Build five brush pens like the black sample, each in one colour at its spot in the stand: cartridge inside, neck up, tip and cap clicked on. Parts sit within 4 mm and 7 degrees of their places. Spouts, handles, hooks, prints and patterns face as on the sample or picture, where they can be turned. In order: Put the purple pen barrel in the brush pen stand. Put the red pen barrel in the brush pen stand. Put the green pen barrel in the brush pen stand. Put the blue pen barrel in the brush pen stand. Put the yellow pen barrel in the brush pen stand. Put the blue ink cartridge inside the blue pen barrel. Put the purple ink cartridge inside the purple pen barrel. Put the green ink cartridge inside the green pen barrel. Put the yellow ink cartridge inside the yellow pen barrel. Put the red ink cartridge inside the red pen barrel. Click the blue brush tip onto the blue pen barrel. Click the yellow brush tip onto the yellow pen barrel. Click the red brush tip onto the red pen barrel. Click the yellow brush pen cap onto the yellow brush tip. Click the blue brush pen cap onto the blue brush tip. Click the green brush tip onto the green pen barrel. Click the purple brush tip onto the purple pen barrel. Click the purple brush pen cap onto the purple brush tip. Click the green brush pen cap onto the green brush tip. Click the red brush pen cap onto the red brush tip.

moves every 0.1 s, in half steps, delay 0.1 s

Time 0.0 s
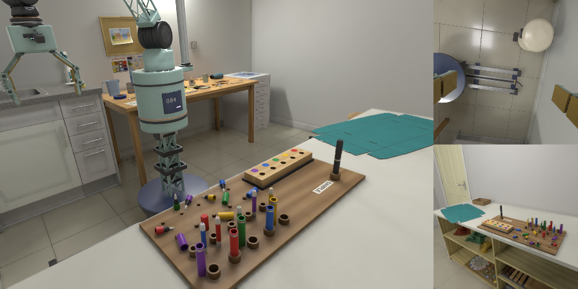C523 R347545484500600500424500436176e376364546

hold
R511498500
R526498499
R554496498
R582494498
R604492500
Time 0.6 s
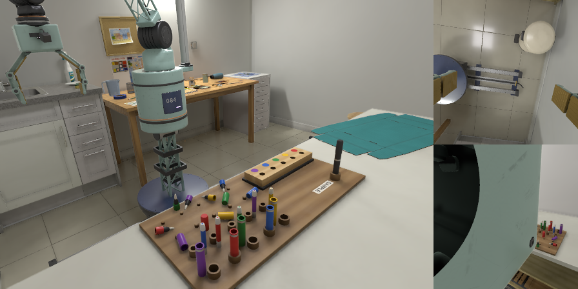C523 R354544484500600500423500436176e379363546

R613490498
R615490499
R616490497
R618492498
R618490498
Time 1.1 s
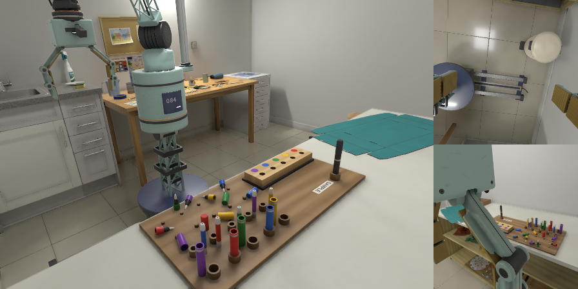C523 R383542484498600500423498436176e397359546

R617490500
R617492500
R618492498
R616492497
R618490498
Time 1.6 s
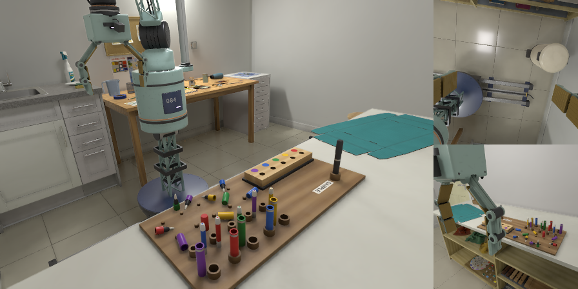C523 R413540483498600500423498436176e414356548

R618490498
R618490498
R618490498
R618492498
R618492496
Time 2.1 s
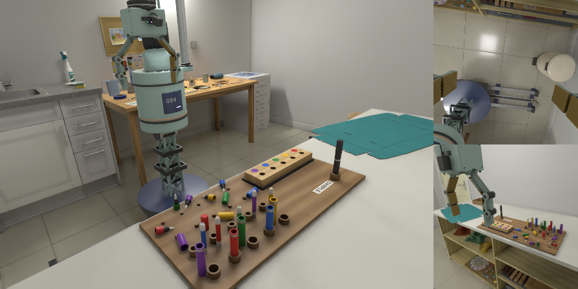C523 R443537483498600500423498436176e431356550

R616490497
R616490497
R618490496
R618492496
R618492496
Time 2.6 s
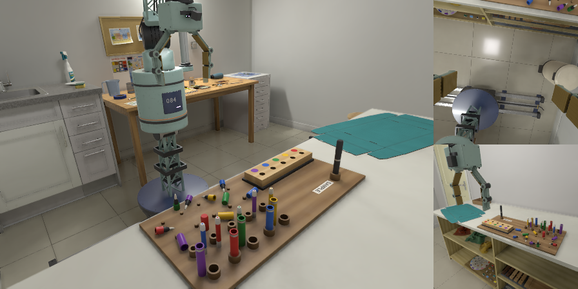C523 R473535482498600500423498436176e447357551

R618492498
R618492498
R618492498
R608492496
R591494497
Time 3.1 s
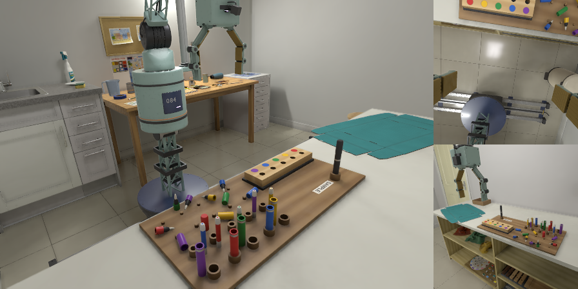C523 R503532482498600500423498436176e462361552

R563494497
R537498498
R515498499
hold
R501500498
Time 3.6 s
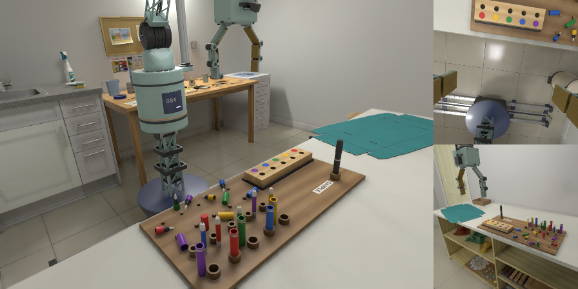C523 R514531482499600500423499436176e469364552

hold
hold
B500497500
B500489500
B500477500
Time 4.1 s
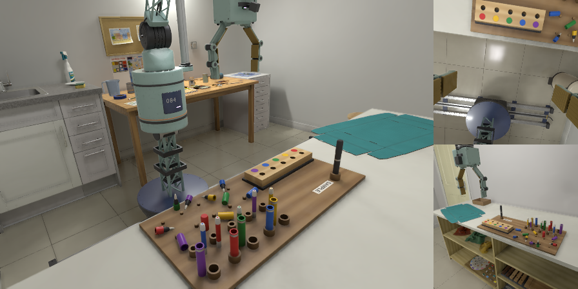C523 R514531481500600500423500436176e469364552

B500464500
B500454500
B500446500
B500440500
B500436500
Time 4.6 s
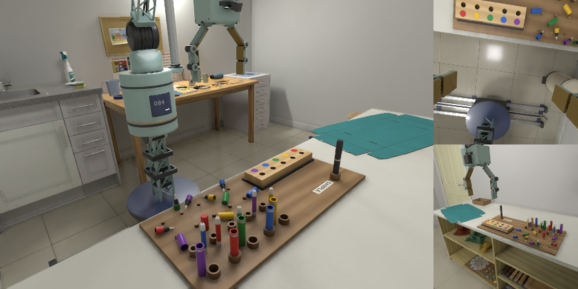C523 R498531468500600500423500436176e455364540

B500434500
B500436500
R500500500 B500439500
B500445500
B500452500
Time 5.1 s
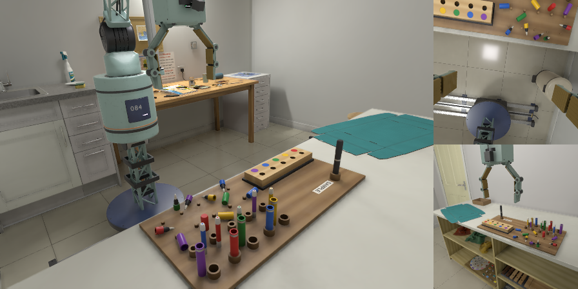C523 R475531448500600500423500436176e429364519

B500462500
B500472500
B500485500
hold
hold
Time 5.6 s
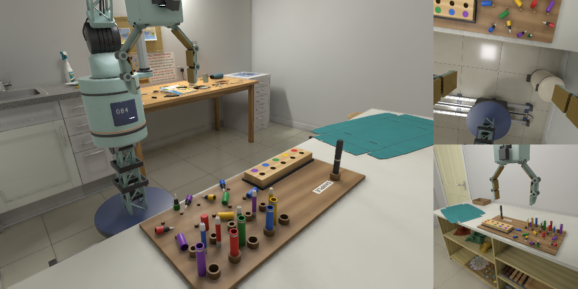C523 R461531436501600500423501436176e415364507

hold
hold
hold
hold
R513504494500500500460
R527510489498500499460
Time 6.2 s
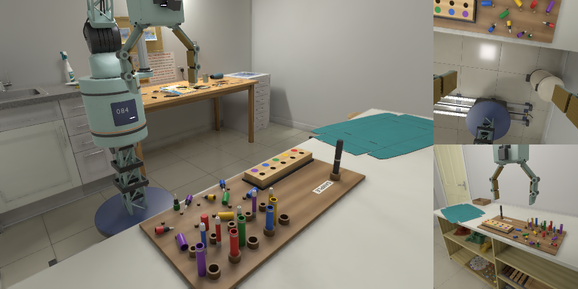C523 R461531437500600500423500436176e416364507

R552518479498500499460
R570524470497500497463
R586530463
R590532462497500497500
R591530461495500496500
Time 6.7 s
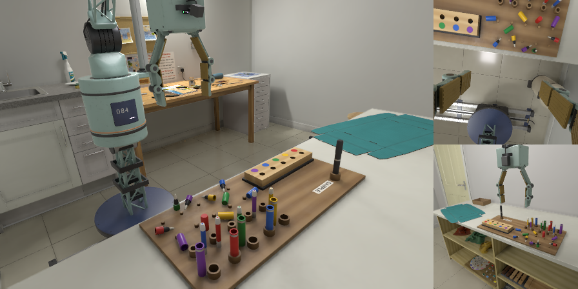C523 R477537430501600499423500436132e425371502

R591530461494500494500
R591530461494500494500
R588530464494500494500
R573524469
R553518477
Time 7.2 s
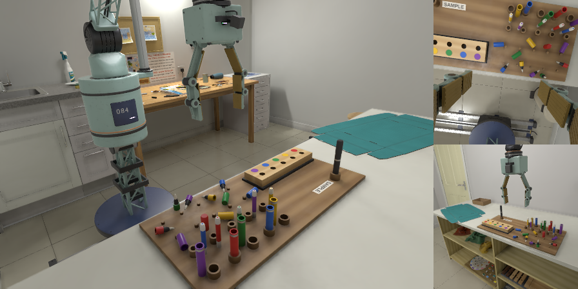C523 R500545420502600497423500436132e439385495

R531510486496500494500
R517506493
hold
hold
hold
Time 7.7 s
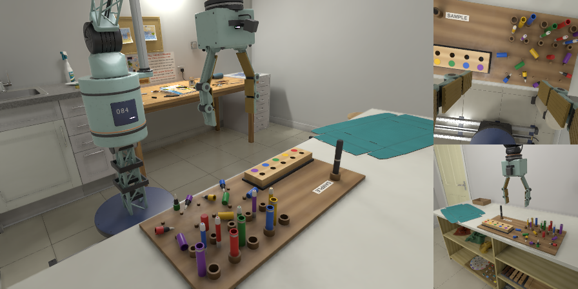C523 R506547418504600495423500436132e443389493

hold
R496494492500500500460
R493492478500500500460
R485502448498502499460
R477518417495506496500
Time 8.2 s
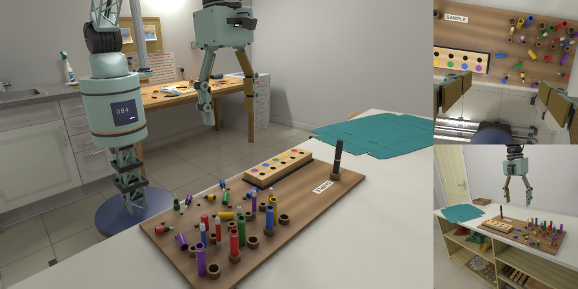C523 R505545415505600495423500436132e442389493

R471532398493508495500
R470536394492510493500
R470540394488510493500
R470544394488510493460
R468546395487510495460
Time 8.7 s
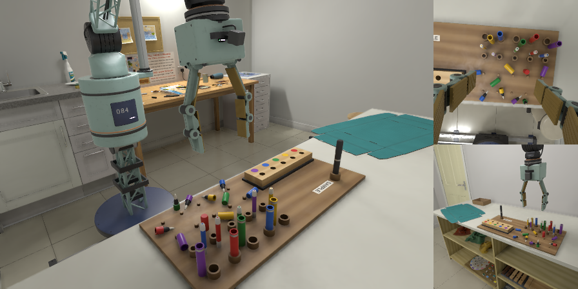C523 R499553392507599491419501441118e438400479

R470548394487512495460
R470550395488512493460
R472550396488510493460
R471552398488510493467
R472556401487510495500
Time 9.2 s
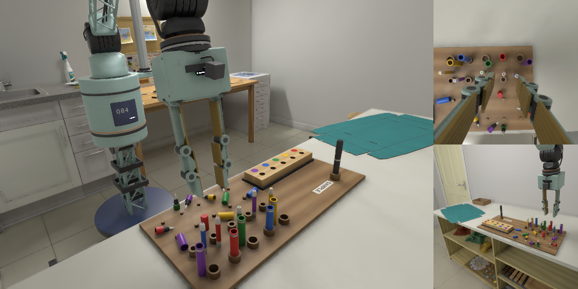C523 R491566363511598483414501449038e434416464

R475554416489506496500
R481546436
R490530462492502497500
R498518482
R499506496
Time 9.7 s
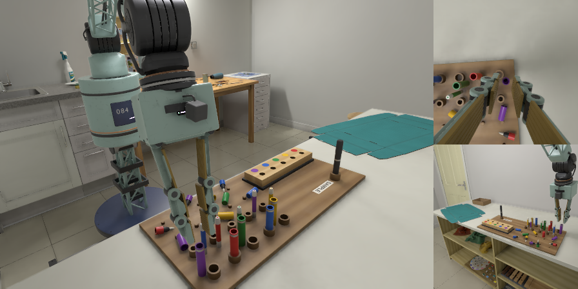C523 R486577347512597479412501453027e431431454

hold
hold
hold
hold
hold
R500514500
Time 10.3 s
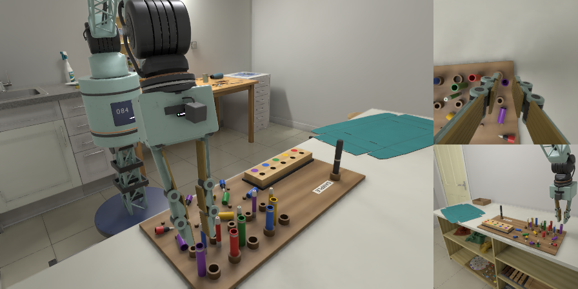C523 R486578347512597477412500453027e431431454

R500530500
R501548498
R501550498
R500540500
R500524500
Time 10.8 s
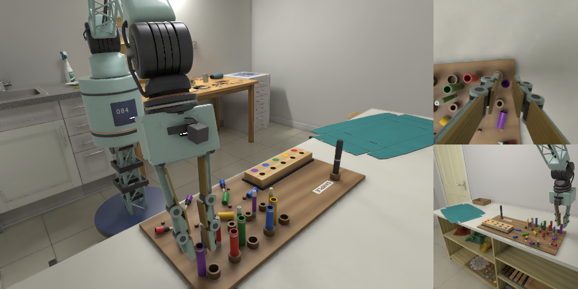C523 R486587346512597477412500453027e432436452

hold
R500502500
R500502500
hold
R500500500500500500487
hold
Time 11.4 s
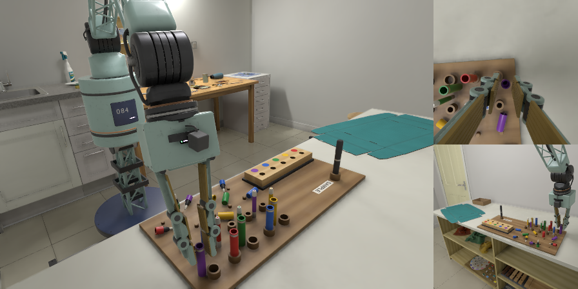C523 R486589346512597477412500453027e432438452

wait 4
R500500500500500500497
R500500500500500500497
R500500500500500500497
hold
hold
R500490500
R501474503
R502442505
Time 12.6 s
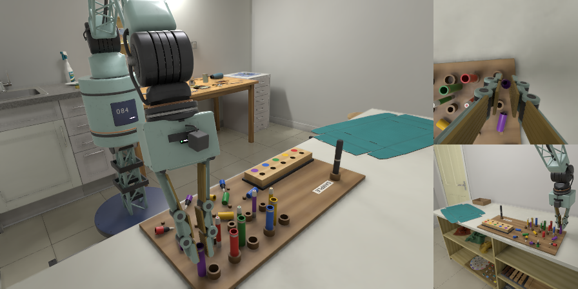C523 R486588346512597477412500453016e432438452

R506414513502502501500
R516402531502508501500
R528408551502512501500
R540424572501514503500
R544440584501514503500
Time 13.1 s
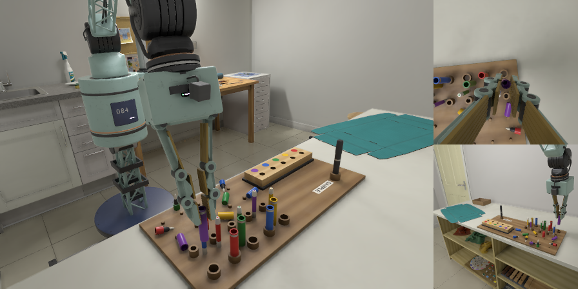C523 R489569352512596476410501457016e432422459

R549458594502514501500
R552472597502516501500
R553482600504516501500
R554490603504514501500
R554500603504514501500
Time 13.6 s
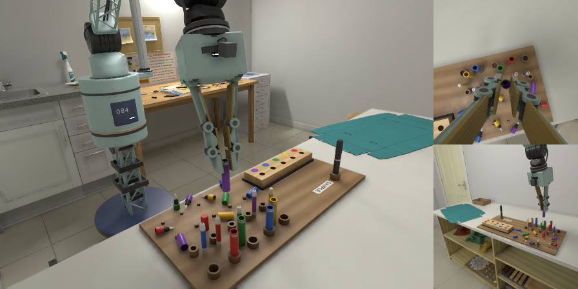C523 R501558375509596474405500470016e440406475

R554506603502514501500
R554512603504514501500
R553518600504514501500
R551522599502514501500
R551530599502514501500
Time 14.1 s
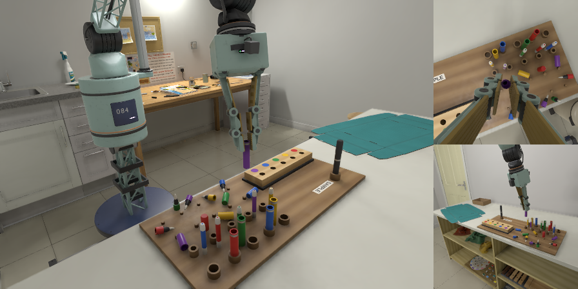C523 R515559401505596473402500482016e452400490

R550538597502514501500
R548544590502512501500
R538550571
R525546549503502499500
R512536526
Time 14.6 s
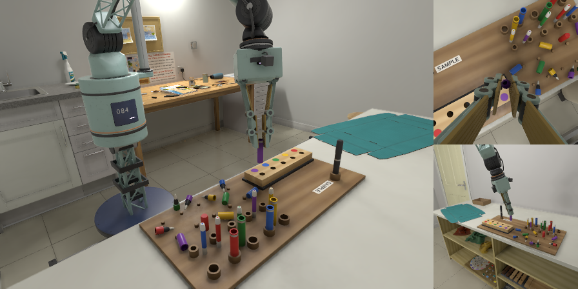C523 R527569425501596472400499493016e465402501

R505522510
R501506503503500499500
hold
hold
R498510499
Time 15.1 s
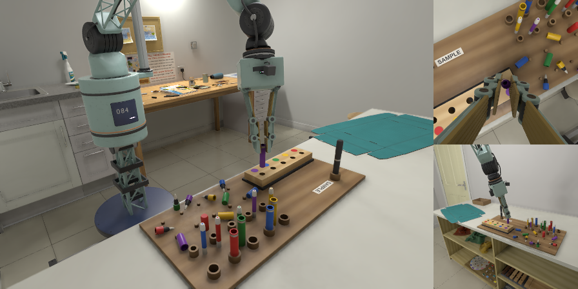C523 R529574428502596474400500493016e467405501

R500520500
R500528500
R500526500
R500520500
R500516500
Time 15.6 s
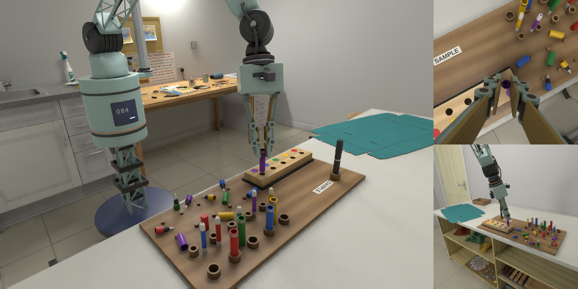C523 R529579428502597474400500493016e469407499

R500514500
R500516500
R500522500
R500522500
R500520500
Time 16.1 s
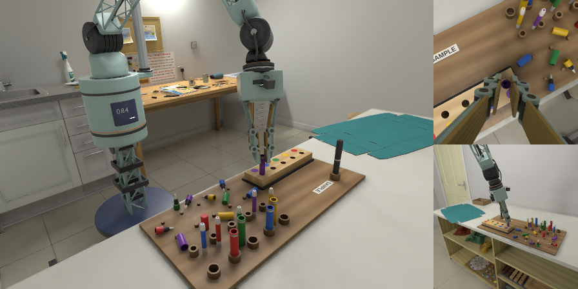C523 R529584428502597474400500493016e470410498

R500514500
hold
hold
hold
R500500500500500500511
hold
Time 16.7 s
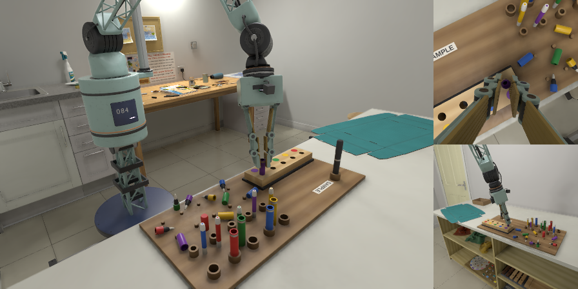C523 R529586428502596474400500493016e471412497

hold
hold
hold
hold
hold
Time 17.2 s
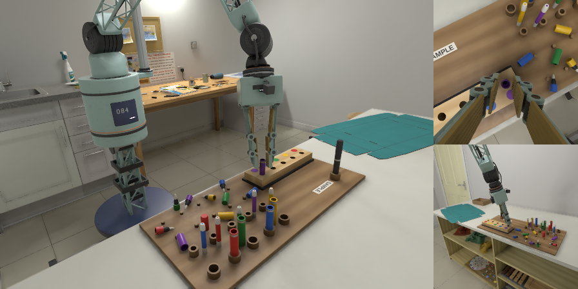C523 R529586428502596474400500493027e471412497

hold
hold
R500488500
R500472500
R498440495
R493418485
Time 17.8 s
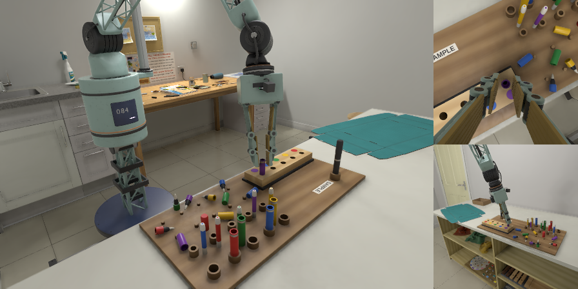C523 R529585428502596474400500493027e470411498

R484414456
R473430427
R466458400
R460478392
R461494390
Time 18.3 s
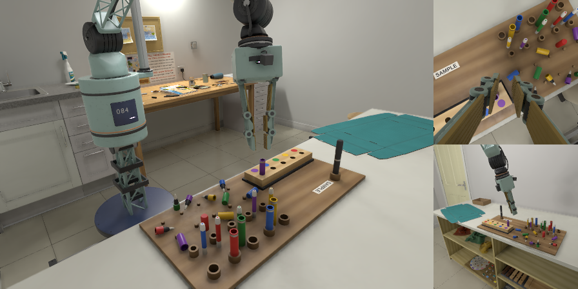C523 R524566415502597474400500493027e461403495

R461504390
R459508390
R459516390
R461522390
R460526392
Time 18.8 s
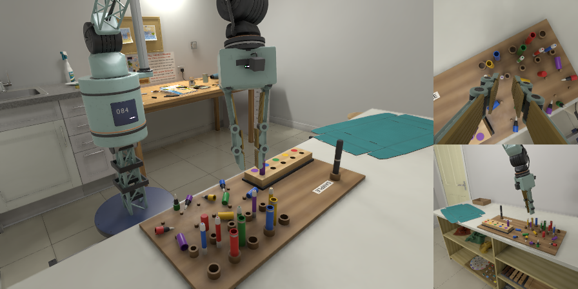C523 R514567387502597476400500493027e453412480

R460530392
R463536395
R471538411
R476534432
R486524461
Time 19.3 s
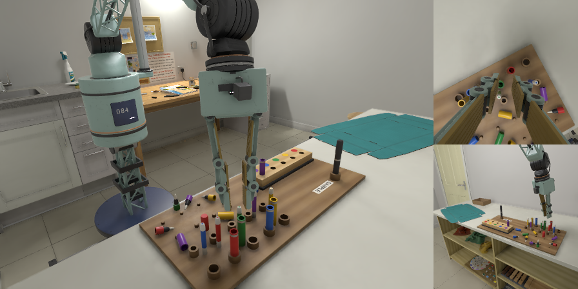C523 R504574361502597476400500493027e447430464

R494516481
R499508496
R500504500
hold
R500500500500500500500
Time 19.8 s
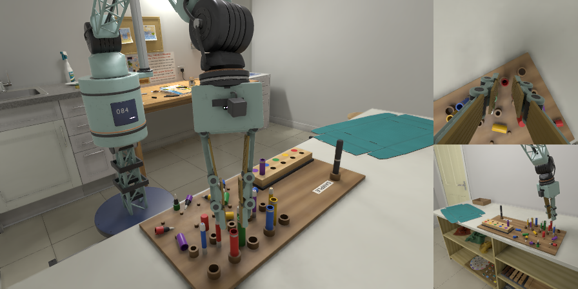C523 R502578355502597474400500493027e446434461

hold
R500500500
hold
hold
R502500501
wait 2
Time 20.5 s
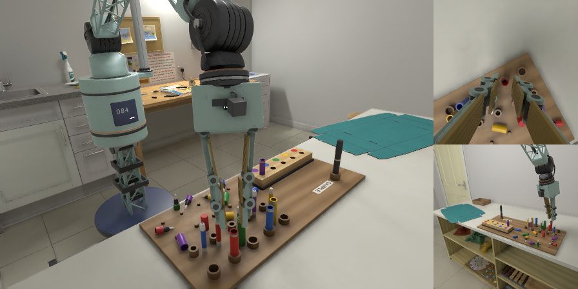C523 R502578355502597474400500493027e446434461

hold
R500514500
R502530501
R501548498
R501550498
